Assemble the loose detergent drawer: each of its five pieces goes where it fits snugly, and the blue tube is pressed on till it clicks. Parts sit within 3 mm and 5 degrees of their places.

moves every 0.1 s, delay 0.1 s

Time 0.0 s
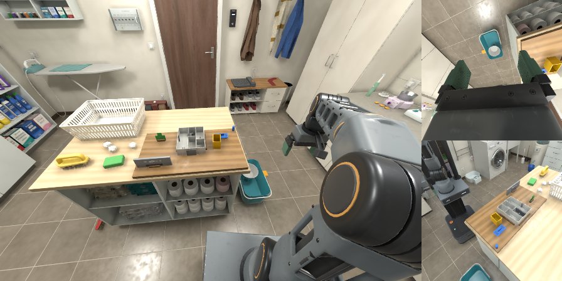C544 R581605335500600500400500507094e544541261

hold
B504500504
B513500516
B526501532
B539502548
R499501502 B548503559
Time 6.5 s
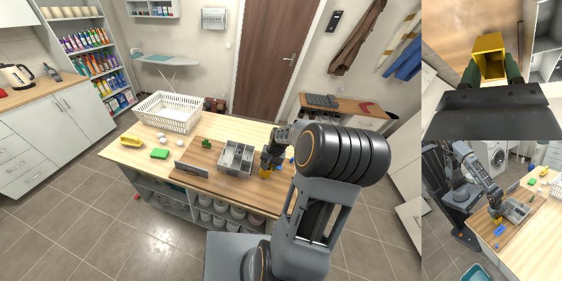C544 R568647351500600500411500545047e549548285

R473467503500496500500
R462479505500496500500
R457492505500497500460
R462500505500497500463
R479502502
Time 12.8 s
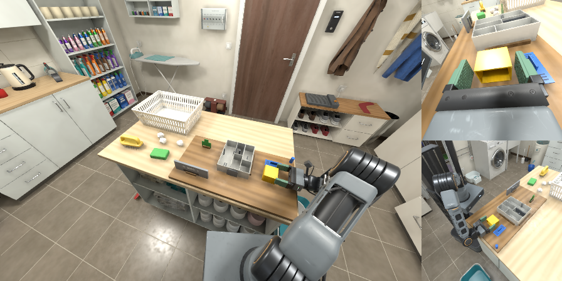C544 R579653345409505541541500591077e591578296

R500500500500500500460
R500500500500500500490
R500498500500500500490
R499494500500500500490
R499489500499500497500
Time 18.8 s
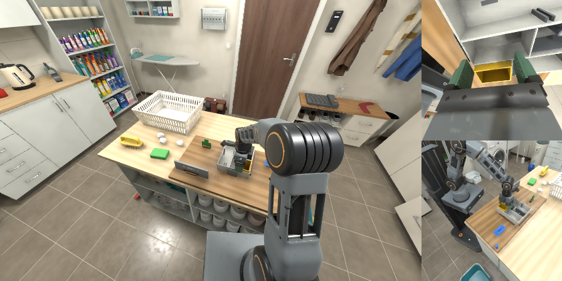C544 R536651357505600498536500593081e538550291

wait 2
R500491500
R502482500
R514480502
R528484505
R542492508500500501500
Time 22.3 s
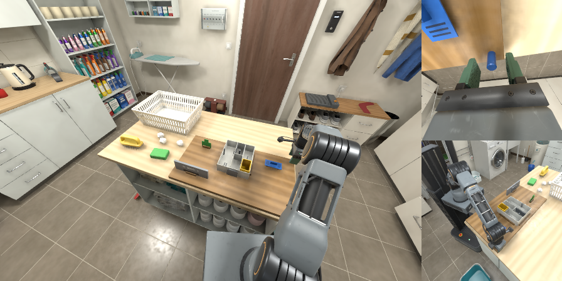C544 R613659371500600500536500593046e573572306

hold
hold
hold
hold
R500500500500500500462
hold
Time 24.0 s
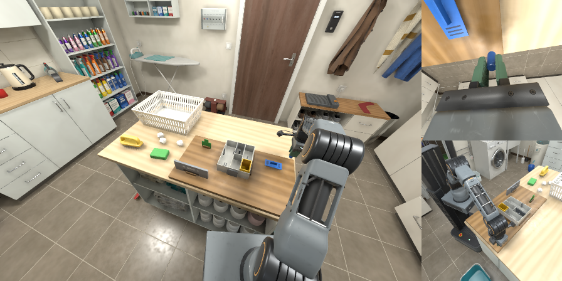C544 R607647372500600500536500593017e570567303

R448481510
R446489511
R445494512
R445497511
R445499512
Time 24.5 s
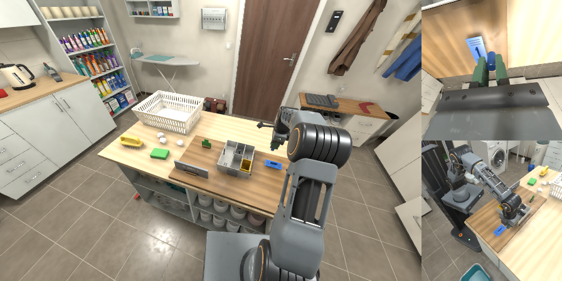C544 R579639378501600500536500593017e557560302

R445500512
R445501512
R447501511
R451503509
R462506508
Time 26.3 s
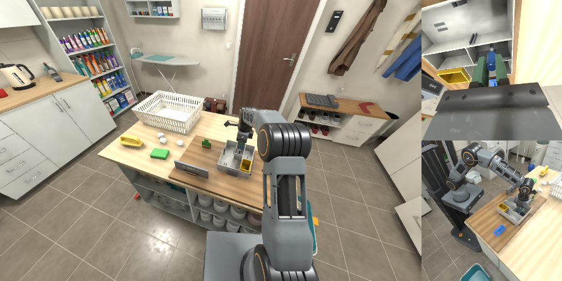C544 R541645386500600500536500593017e541563308

R500513500
R500510500
R500510500
R500513500
R500515500
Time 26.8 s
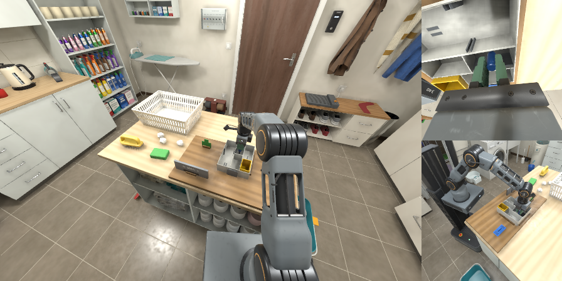C544 R541652386500600500536500593017e541565310

R500514500
R500510500
R501507500
hold
hold
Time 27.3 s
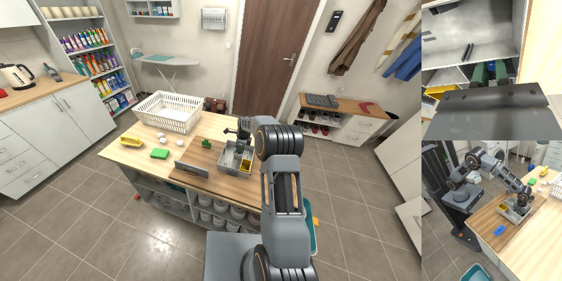C544 R541657387500600500536500593017e541567312

hold
R500504500
R500507500
R500509500
R500511500
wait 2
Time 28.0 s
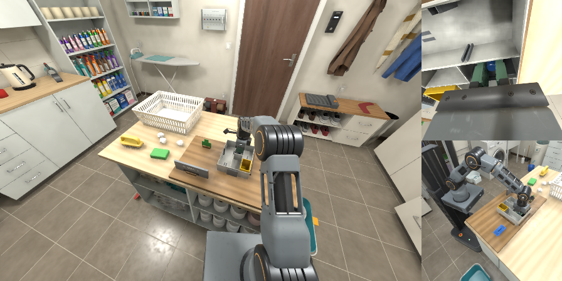C544 R541657387500600501536499593017e541568313

hold
hold
hold
R500506500
R500502500
R500500500
R500498500
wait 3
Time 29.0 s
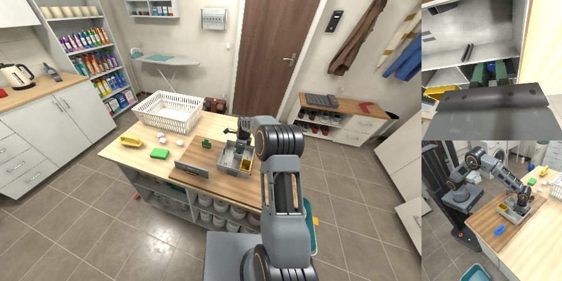C544 R541657386500600500536499593017e541567311

hold
hold
R500500500
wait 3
R500500500499500500513
hold
hold
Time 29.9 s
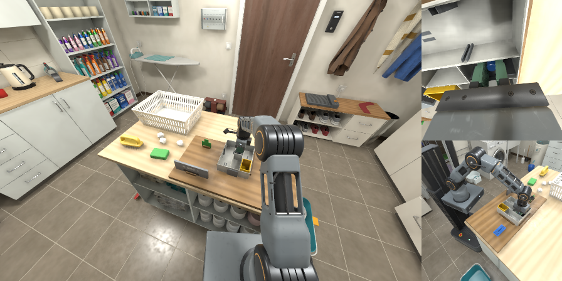C544 R541657387500600500536500593017e541568312

hold
hold
hold
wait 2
R500494500
R500488500
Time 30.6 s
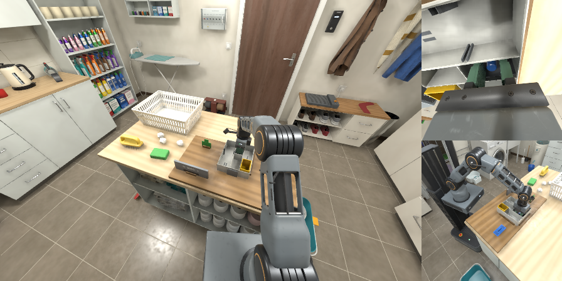C544 R541657387500600499536501593030e541568312

R500482500
R499480500
R491476503
R480475505
R466480510
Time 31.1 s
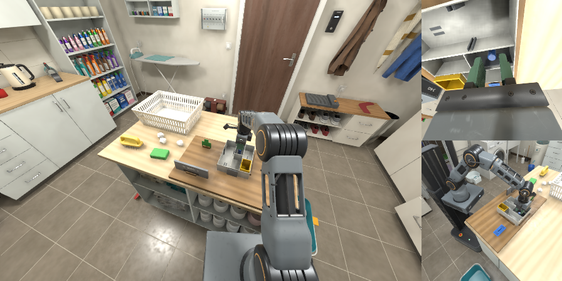C544 R539648387500600500536500593030e540565309

R455487513
R449494515500500500500
R447497515
R447499516
R449501516
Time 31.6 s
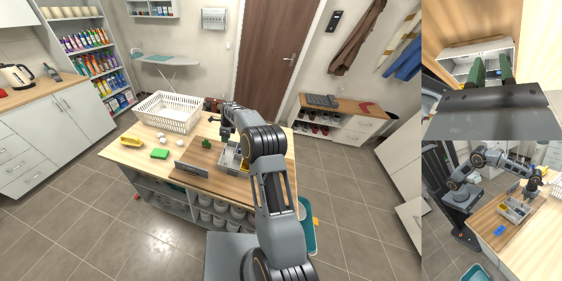C544 R516641394500600499536500593030e530570313

R452503514
R458505512
R471507509
R482510506
R492507502
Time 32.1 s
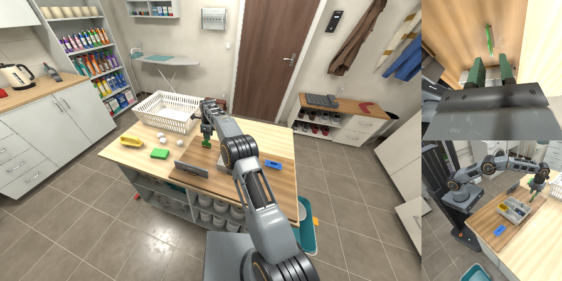C544 R493643401501600499536501593030e519587321

hold
hold
hold
hold
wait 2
R500505500501500500493
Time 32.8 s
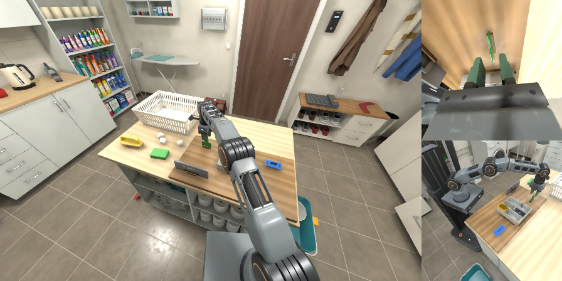C544 R491645401500600499536500593030e518589321

R501510499
R501514499
R500516500
R500513500
R500506500
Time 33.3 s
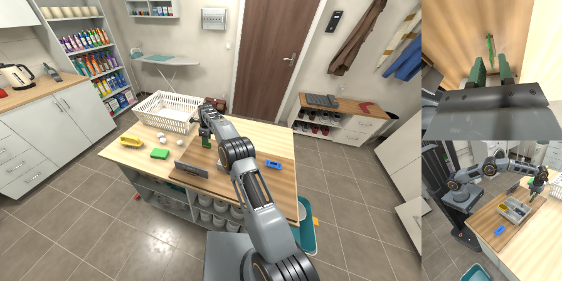C544 R491650401500600500536500593023e518589321

hold
R500501500
hold
hold
hold
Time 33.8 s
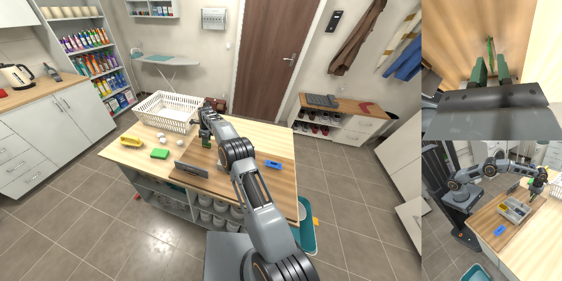C544 R491652401500600500536500593023e518589321

R500500500500500500477
hold
hold
hold
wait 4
R500493500
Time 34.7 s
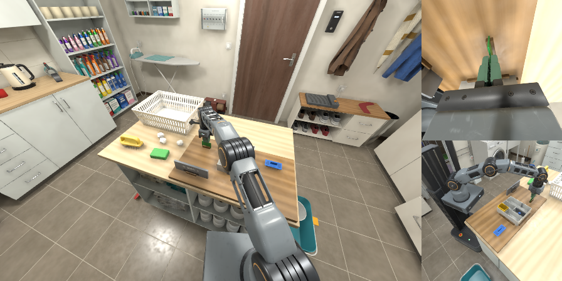C544 R491652401500600500536500593002e518590321

R500482500
R503472499
R506466497
R517467491
R531471483
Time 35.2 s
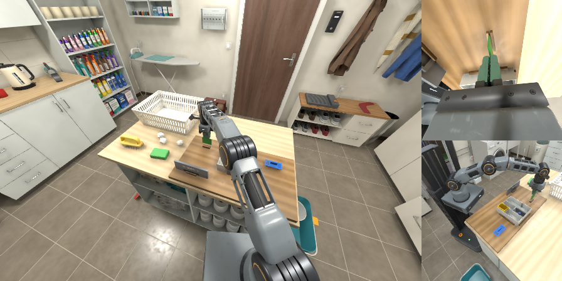C544 R492642400500600501536499593002e519586320

R542478477
R547489475
R547498476499500500500
R544502477
R534505481
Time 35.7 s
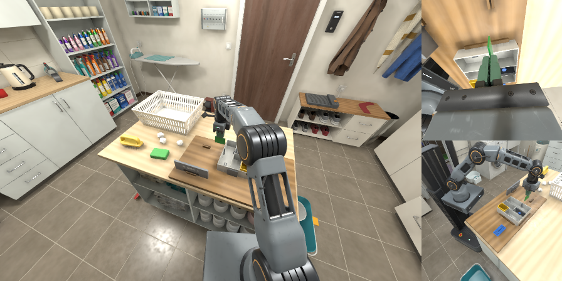C544 R513633389500600501536500593002e530564308

R523509487
R512509494
hold
hold
hold
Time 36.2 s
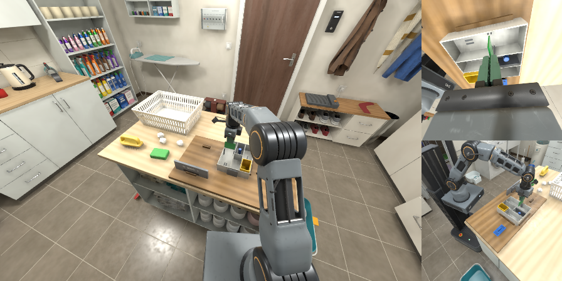C544 R524636383500600500536500593002e534560303

R500500500
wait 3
R500502500
R500505500
R500508500
R500508500
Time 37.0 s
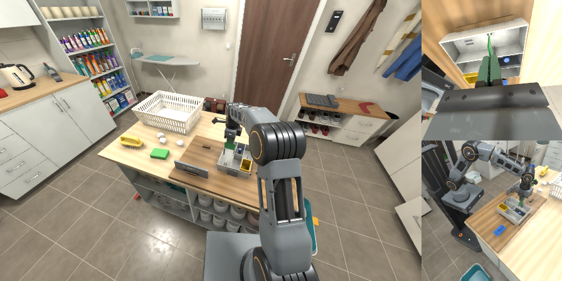C544 R524637383500600500536500593002e534560304

R500508500
R501510500
R501514500
R500517500
R500519499
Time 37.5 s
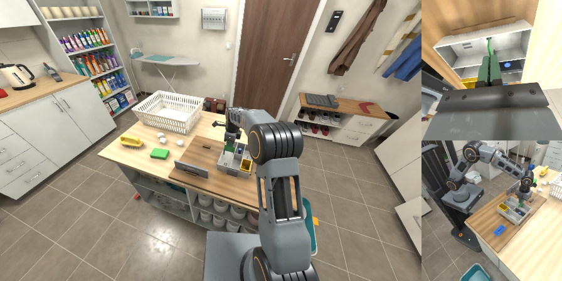C544 R524643383500600500536500593002e534561305

R500519500
R500515500
R500510500
R500505500
hold
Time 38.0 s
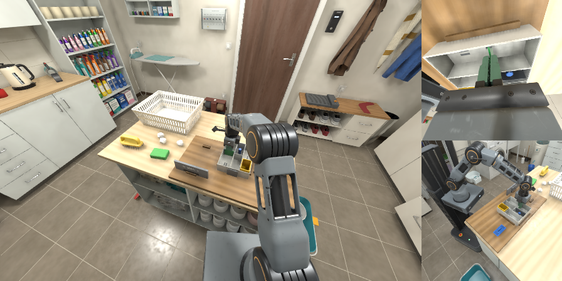C544 R524651383500600500536500593002e534564308

hold
R500501500500500500513
hold
hold
hold
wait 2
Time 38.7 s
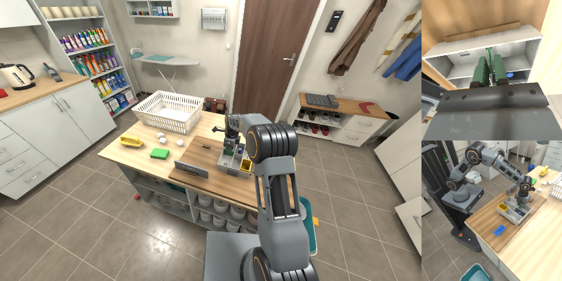C544 R524651383500600500536500593015e534564308

hold
hold
R500488500500500500517
R498478499
R490476494
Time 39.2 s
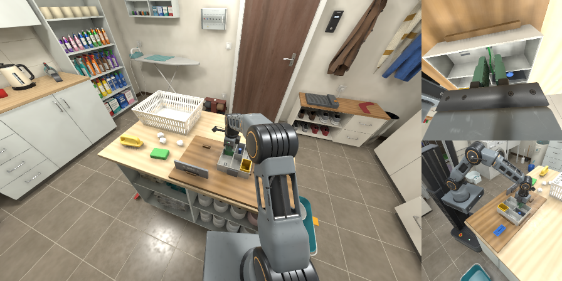C544 R524650383500600500536500593015e534563307

R480481488
R468489482
R460494477
R457498475
R456499475
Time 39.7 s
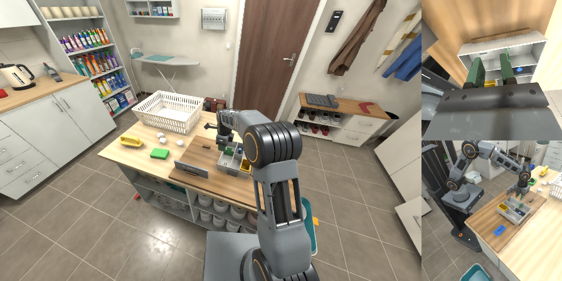C544 R512641376500600500536500593032e529558300

R456500475
R456500475
R457500475
R457500475
R460502477
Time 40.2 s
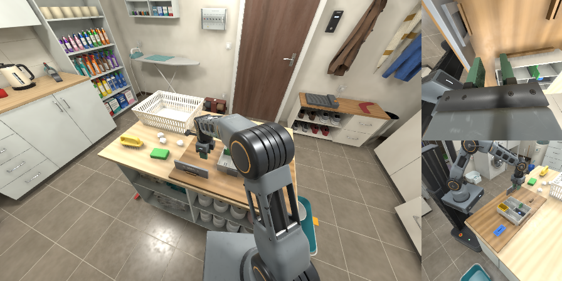C544 R488641363500600500536500593032e521555294

R465504480
R475508486
R485509492
R494507497
hold
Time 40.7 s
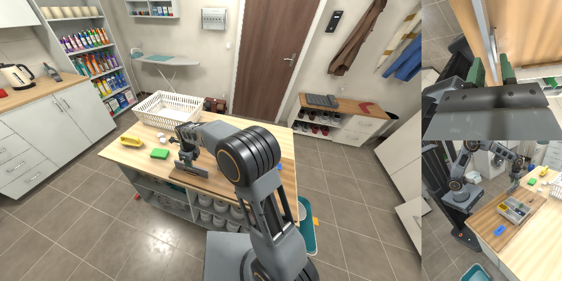C544 R472644354500600500536500593032e515556291

hold
hold
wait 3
R500504500
R500509500
R500514500
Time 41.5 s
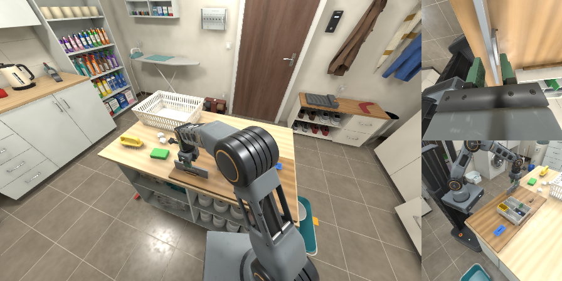C544 R472645354500600500536500593032e514556292

R501514500
R501510500
R500506500
hold
hold
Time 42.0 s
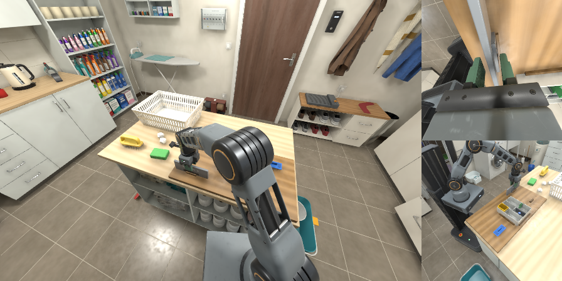C544 R472651354500600500536500593032e513558294

hold
R500500500500500500468
hold
hold
hold
hold
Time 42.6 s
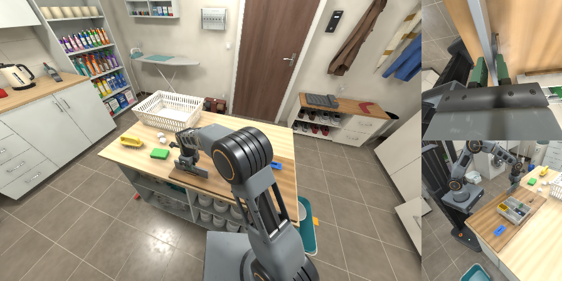C544 R472651354500600500536500593016e513558294

hold
hold
hold
R501494500
R501485500
R502476499
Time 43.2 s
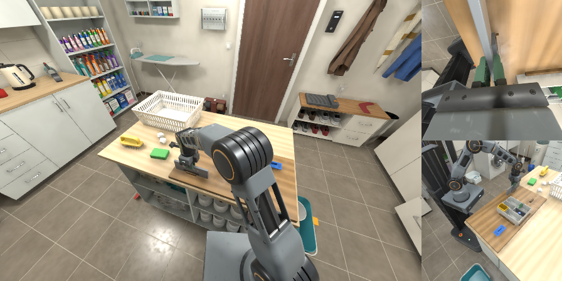C544 R472651354500600500536500593010e513558293

R506471499
R516469498
R529470497
R539477495
R544485495
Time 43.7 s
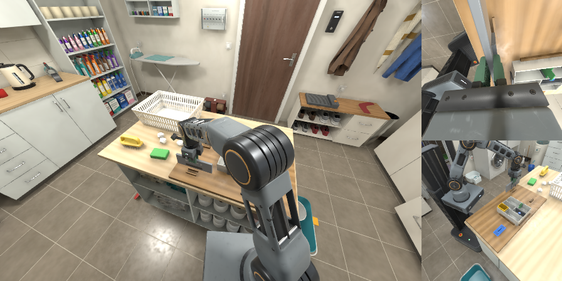C544 R479636353500600500536500593010e519551287

R547492495
R549496494
R550499494
R549500494
R547501494
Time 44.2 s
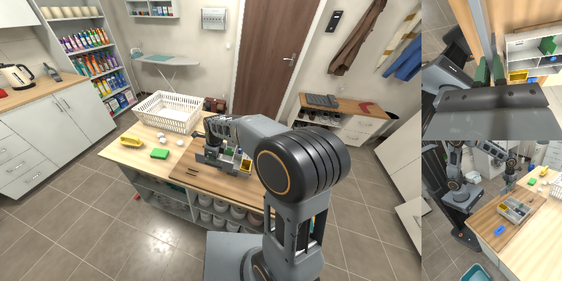C544 R503632350500600500536500593010e531545278

R543503495
R533506496
R522509498
R512508499
hold
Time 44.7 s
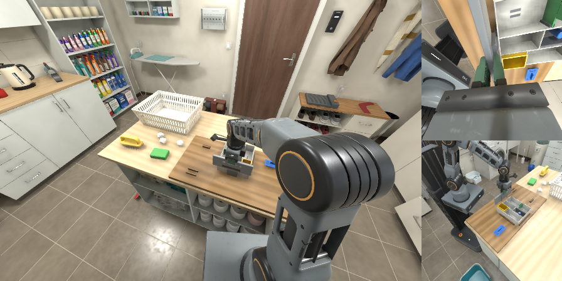C544 R523634347500600500536500593010e536543274

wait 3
R500500500
hold
hold
R500502500
R500505500
R500507500
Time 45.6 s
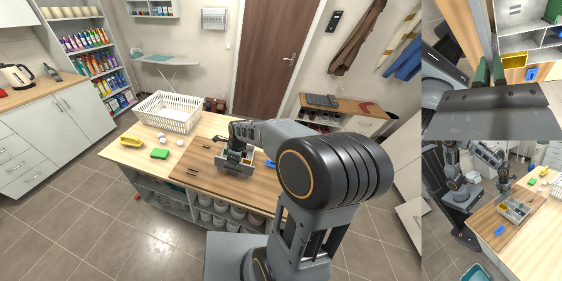C544 R524635347500600500536500593010e537544275

R500507500
R501508500
R501509501
R500513501
R500518500
